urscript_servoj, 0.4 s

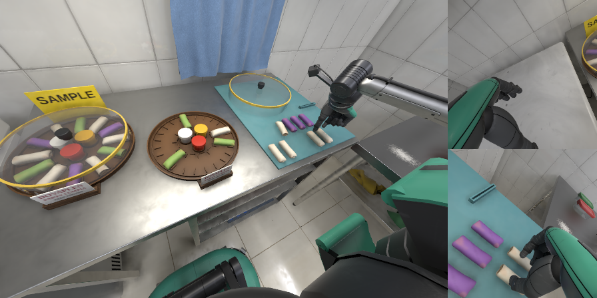R joints 95 106 -83 120 55 -93 100, 378 -560 59, 0 0 -100, 7 -100 0, 20, tips 16 22 125, 15 71 125, 6 43 74, -10 40 66, -21 39 59. L joints 120 109 -57 119 91 -102 27, 337 480 299, 0 0 -100, -94 -33 0, 96, tips 15 12 123, 21 -106 124, 4 -106 125, -13 -107 122, -28 -104 102. Torso joints 155. Base. Head -26 38. Camera 180 -38 388, 53 -34 -77, -43 -90 11
servoj([1.6506, 1.8415, -1.4572, 2.0902, 0.9555, -1.6271, 1.7519]) # right
rq_move(202) # right
set_thumb([0.016, 0.022, 0.125]) # right
set_index([0.015, 0.071, 0.125]) # right
set_middle([0.006, 0.043, 0.074]) # right
set_ring([-0.010, 0.040, 0.066]) # right
set_little([-0.021, 0.039, 0.059]) # right
servoj([2.1000, 1.8965, -0.9998, 2.0833, 1.5866, -1.7799, 0.4734]) # left
rq_move(0) # left
set_thumb([0.015, 0.012, 0.123]) # left
set_index([0.021, -0.106, 0.124]) # left
set_middle([0.004, -0.106, 0.125]) # left
set_ring([-0.013, -0.107, 0.122]) # left
set_little([-0.028, -0.104, 0.102]) # left
set_torso([0.155])
set_base([0.000, 0.000, 0.0000])
set_head([-0.4539, 0.6715])

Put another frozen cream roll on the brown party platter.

servoj([1.6358, 1.8697, -1.4526, 2.0084, 0.9633, -1.6166, 1.7534]) # right
rq_move(201) # right
set_thumb([0.015, 0.023, 0.124]) # right
set_index([0.014, 0.072, 0.125]) # right
set_middle([0.006, 0.044, 0.075]) # right
set_little([-0.021, 0.039, 0.060]) # right
set_base([0.000, 0.000, -0.0002])
